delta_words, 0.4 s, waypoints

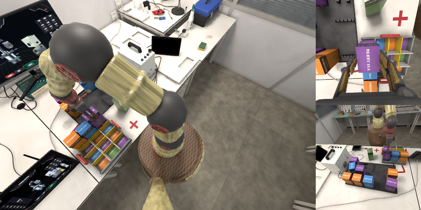R -424 748 306, 0 100 -1, 79 0 -61, 63. Base. Camera 955, 0 89 45, 100 0 0

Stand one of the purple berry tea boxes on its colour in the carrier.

R right 1 down 20 near 4 close 4 B500500500
